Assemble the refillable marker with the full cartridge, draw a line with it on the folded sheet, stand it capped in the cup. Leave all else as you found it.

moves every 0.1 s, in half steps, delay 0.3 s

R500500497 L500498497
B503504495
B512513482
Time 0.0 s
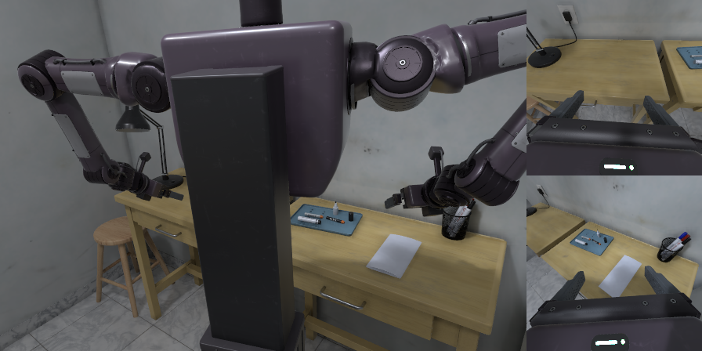C522 R587608457495557582600501505110e628505389 L409625537539558571583511445110e377514460

B522524467
B531533455
B535538449
B535537449
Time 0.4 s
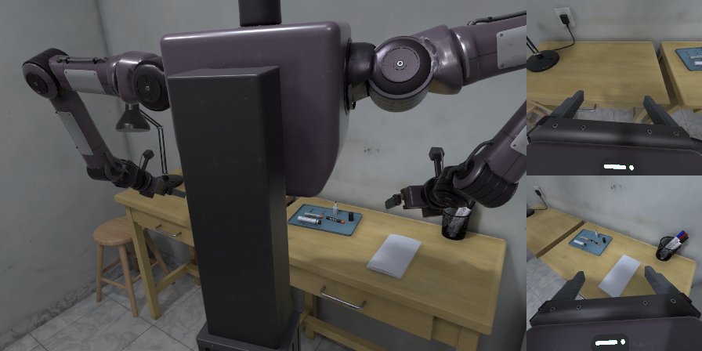C522 R587608456499557582600502500110e623505389 L414624545543558570580512441110e377514472

B529531457
B520520471
B508508487
hold
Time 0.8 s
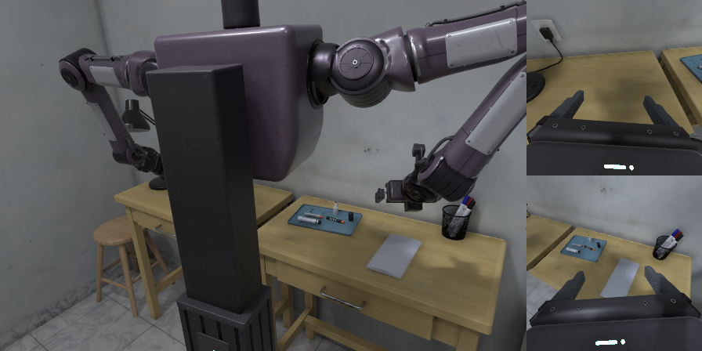C522 R583608465511558581599501485110e610505389 L425626579553558562570510430110e379514508

hold
hold
R496498507
hold
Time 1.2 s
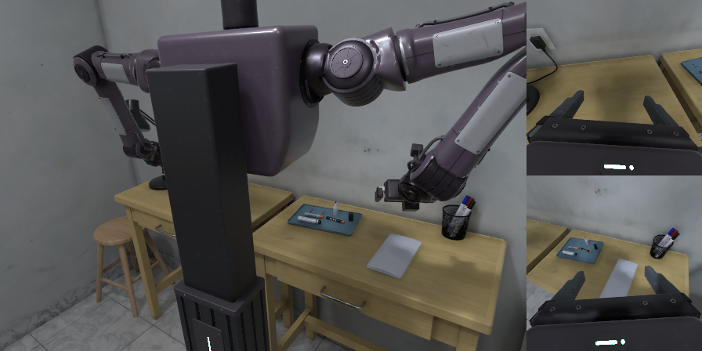C522 R584608462513557581599502483110e608505389 L428624580554558561569511428110e380514513

hold
hold
hold
hold
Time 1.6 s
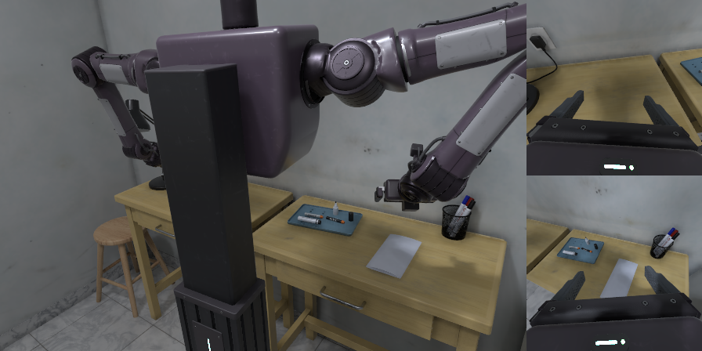C522 R583608464513558581599501483110e608505389 L428625581554558561569511428110e380515513

R496512510499494499460 L515504492499506501460
R492526530494486498460 L535514488499512504460
R483546552490478496460 L561526479499520507460
R479560566488470495500 L582536468496528510500
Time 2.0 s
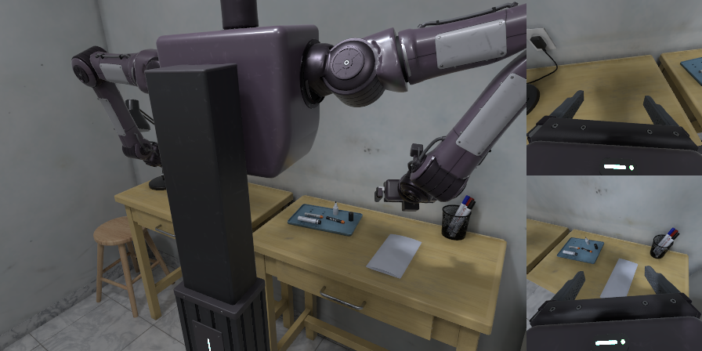C522 R583609464512558581599501485110e608506389 L429625580555558560567511427110e380515513

R478566574486466495500 L593540462495532512460
R478564576484464494460 L594538460495532512460
R478560579484464494460 L594534460495532512463
R477558581486466495460 L593532462495534512500
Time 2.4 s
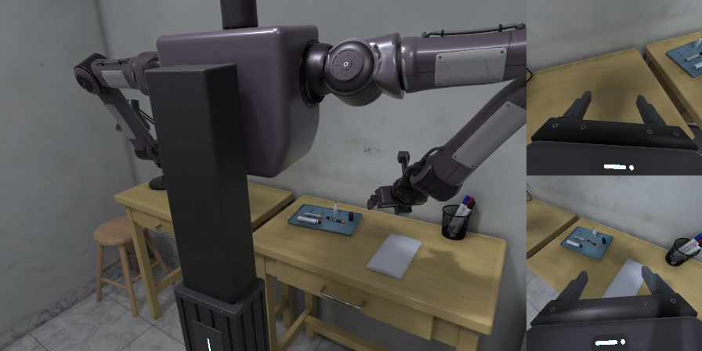C522 R579621479498564577600497506084e607521382 L446633575561564547551513415069e380522514

R475554582486464495460 L594530460495534512500
R471550584484464494471 L595528462495532512500
R471546587483464495500 L595524462494532513500
R470540588483464495500 L594520460494534513500
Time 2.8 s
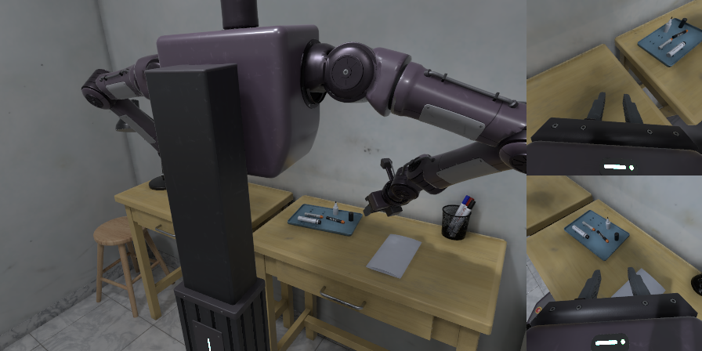C522 R574634497482572567595494532034e600552383 L467640566565570529527514405032e382534516

R471532590486464495500 L594514460495534512500
R471528590487464494500 L595512459495532512500
R472530580485466492500 L595508459495532512500
R473536561487468494500 L595504459495532512500
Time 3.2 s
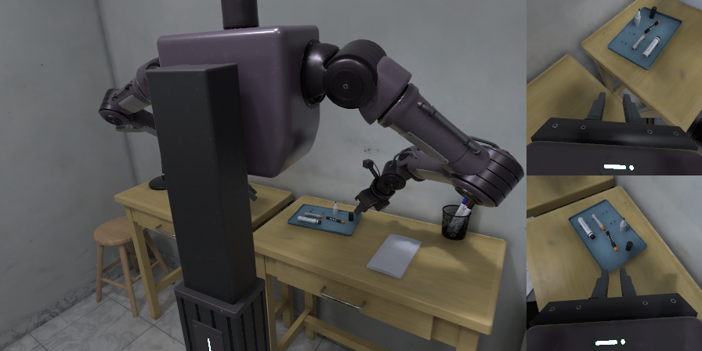C522 R568644518469580551582496557020e596571409 L488645558563577509501511401032e391548520

R478534537490474496500 L592502459497532513500
R487528515493484496500 L592500459497534513500
R494514500497492497500 L581510460495532512500
R498504496 L566522465495530512500
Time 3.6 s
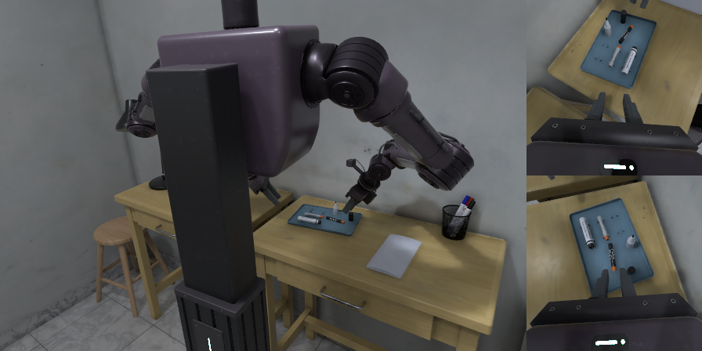C522 R562651532461586534566499575020e591573436 L509647550556583492476507403032e407559527

L542526476498524509500
L520524486498514506500
L504516493497506503500
L500502497500502500500
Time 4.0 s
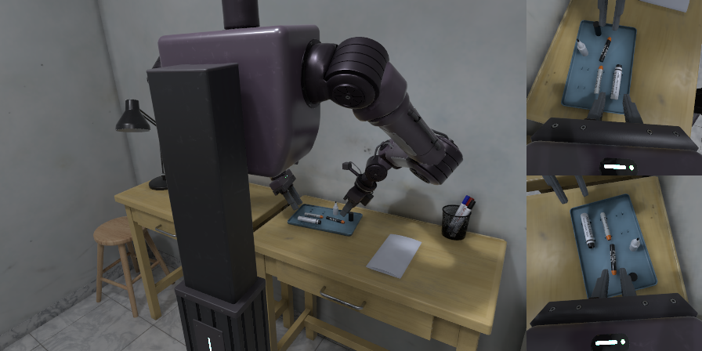C522 R561654533461586532563500578020e590573439 L524651543546586478455501411032e427565533

hold
hold
hold
hold
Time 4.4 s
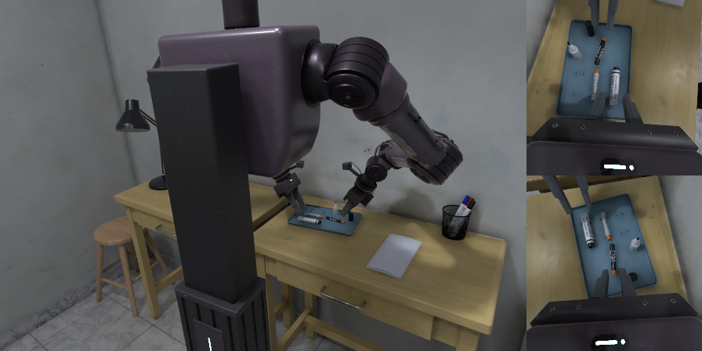C522 R561654533461586532563500578020e590573439 L525653543544587476452500412032e430565533

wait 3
R496508499 L504508493
R492520501 L512520489
R488532505 L518532486
R486534509500500500500 L520534486
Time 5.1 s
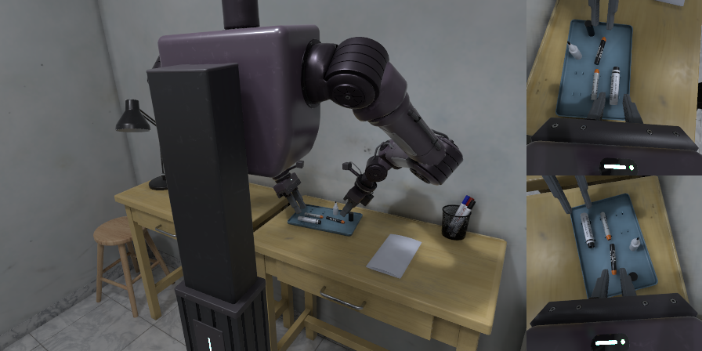C522 R561654533461586532563500578020e590573439 L525653542544587476452500412032e430565533

R488526508e489498528 L515528489
R490516505e496492523 L509518492
R496506502 L504508496
hold
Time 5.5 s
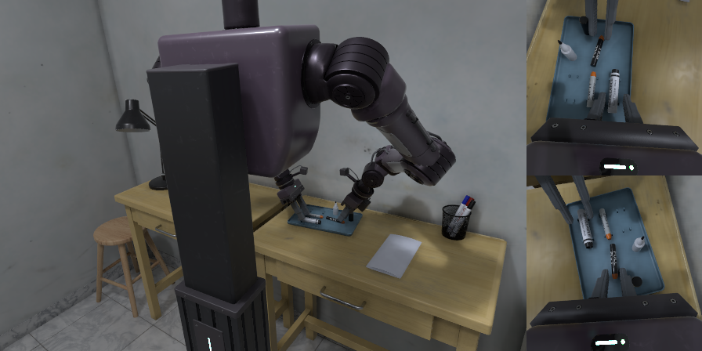C522 R559661535461587532563500578020e587574443 L529660540544587476452500412032e436569532

L499498499
R500498497500500500480 L499498499500500500468
hold
hold
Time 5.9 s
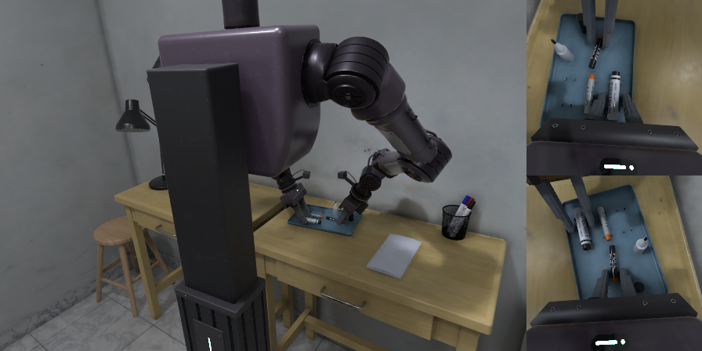C522 R558662535461587532563500578020e587573444 L530662539544587476452500412032e437569531

hold
hold
hold
hold
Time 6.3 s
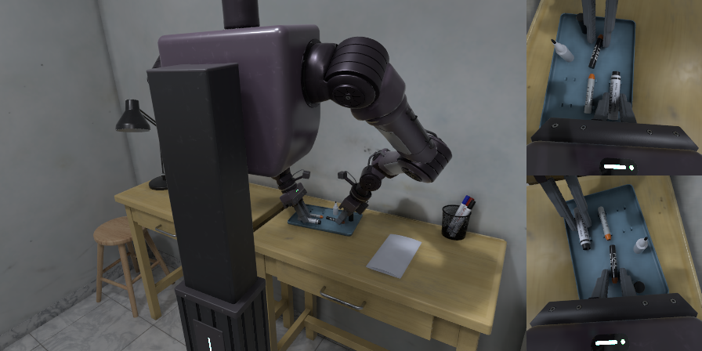C522 R558663535461587532563500578011e587573444 L530662539544587476452500412017e437569531

hold
R499490499 L500492497
R499480499 L499482499
R500466497 L497466500
R496454496501498496500 L493458499500498497500
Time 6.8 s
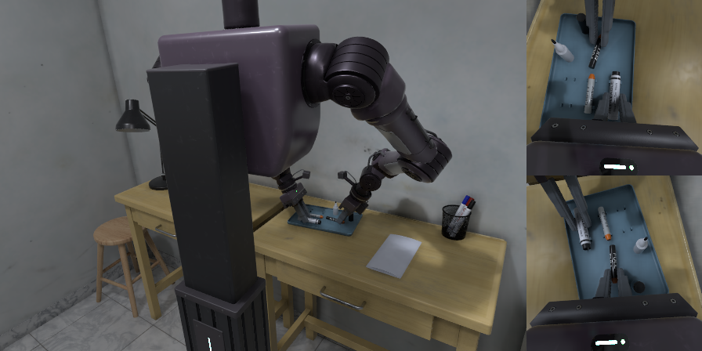C522 R558662535461587532563500578011e587573444 L530662539544587476452500412017e436569531

R484450497504492490500 L483458501495496490500
R473450497506488481500 L468464509490494481500
R464452498508484475500 L456470514487492472500
R462452498510480471500 L446474516484492470500
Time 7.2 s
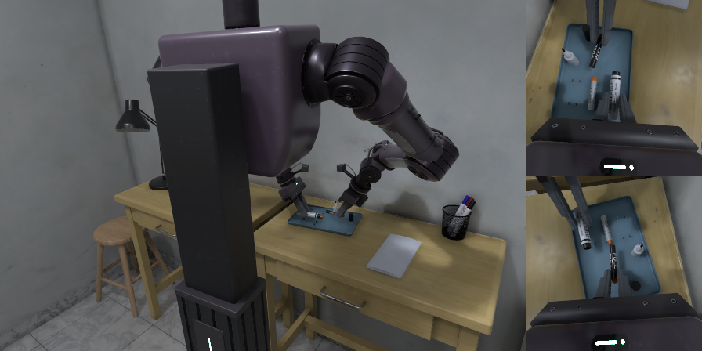C522 R557653535464588532561497579011e590571441 L528654540547585476453500412017e431566532

R459452498511480470500 L446474516485492468500
R459452498511480470500 L451476516486490471500
R460452497510480471500 L462482512489492477500
R463454497510480471500 L475486507492496485500
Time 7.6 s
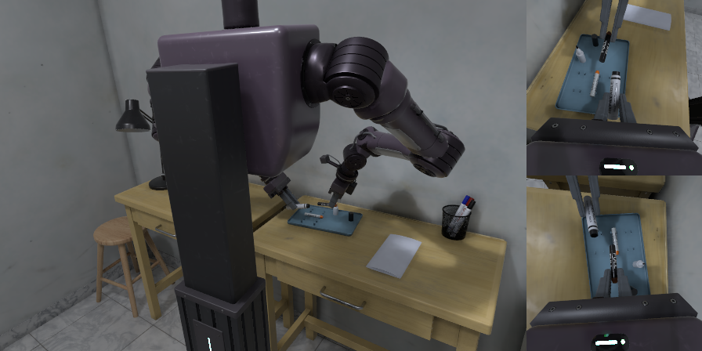C522 R549643535478591534547479586011e592569442 L517648544565570471459500409017e415564529

R463466502511480472500e486498528
R463480505511480472500 L499498499
R472492505509486478500
R482500505505492486500
